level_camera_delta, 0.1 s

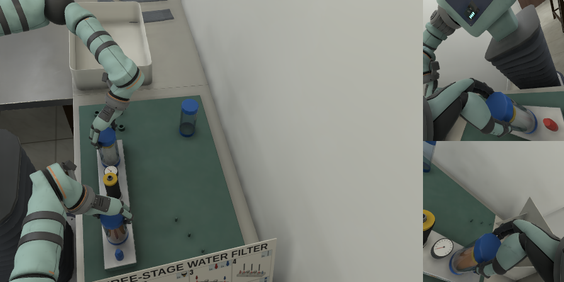R -138 797 305, 0 100 0, 100 0 -3, 55, tips 13 5 105, 18 73 105, 3 72 106. L -200 797 547, 0 100 0, 53 0 85, 55, tips 13 -5 104, 18 -73 105, 3 -72 105. Base. Camera 985, 11 81 57, 99 -14 0

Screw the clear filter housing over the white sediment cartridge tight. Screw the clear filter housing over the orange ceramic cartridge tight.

R500501500500462500507t500496500i500504500m500505500 L500500499500463500507t500504500i500495500m500495500 B500500500
